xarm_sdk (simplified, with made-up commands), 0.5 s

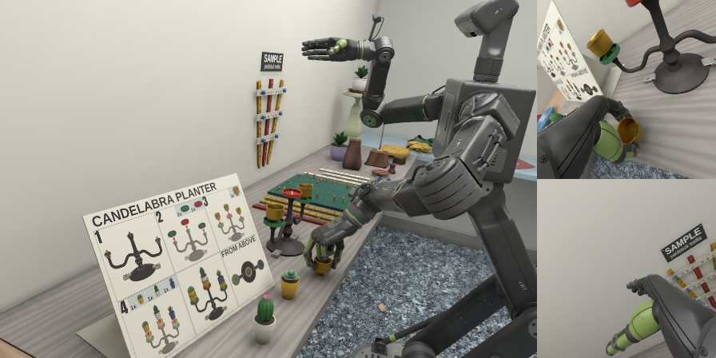R 505 -121 570, 62 75 -23, 78 -61 13, 96, tips 15 -12 123, 21 106 124, 4 106 125, -13 107 122, -28 104 102. L 363 283 35, -1 2 -100, -93 -37 0, 39, tips 15 -18 124, 25 -73 126, 6 -71 125, -10 -42 56, -22 -41 52. Base. Camera 296 1258 545, 22 -93 -29, -96 -26 9
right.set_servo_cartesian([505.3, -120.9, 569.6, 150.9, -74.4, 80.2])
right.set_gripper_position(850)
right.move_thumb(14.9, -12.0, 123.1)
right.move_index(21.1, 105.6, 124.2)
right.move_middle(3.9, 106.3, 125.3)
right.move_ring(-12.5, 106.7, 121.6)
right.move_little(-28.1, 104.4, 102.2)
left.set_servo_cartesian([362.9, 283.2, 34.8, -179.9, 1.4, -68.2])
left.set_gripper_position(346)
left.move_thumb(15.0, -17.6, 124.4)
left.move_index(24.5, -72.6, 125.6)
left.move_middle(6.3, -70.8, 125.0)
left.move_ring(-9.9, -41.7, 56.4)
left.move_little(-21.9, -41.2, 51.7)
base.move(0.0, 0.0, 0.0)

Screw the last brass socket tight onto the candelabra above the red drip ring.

right.set_servo_cartesian([504.9, -120.6, 569.7, 150.8, -74.4, 80.3])
left.set_servo_cartesian([375.0, 270.3, 94.7, -180.0, 1.3, -63.9])
left.set_gripper_position(213)
left.move_thumb(18.1, -39.6, 119.4)
left.move_index(23.1, -61.8, 123.5)
left.move_middle(6.3, -61.8, 122.0)
left.move_ring(-9.9, -43.7, 55.4)
left.move_little(-21.9, -42.2, 50.7)
base.move(0.1, 0.0, 0.0)
